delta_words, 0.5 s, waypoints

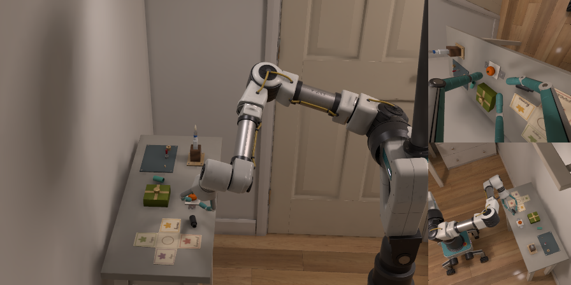R -57 1220 1507, -20 77 60, -33 53 -78, 48, tips 0 -47 200, 19 11 199, -19 11 200. Base. Camera 1301, 0 56 83, 100 0 0

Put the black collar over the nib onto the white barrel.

R left 7 down 27 near 56 tipaway 11 ccw 18 tipright 21 open 1t500501500i500500500m500500500 B500500500
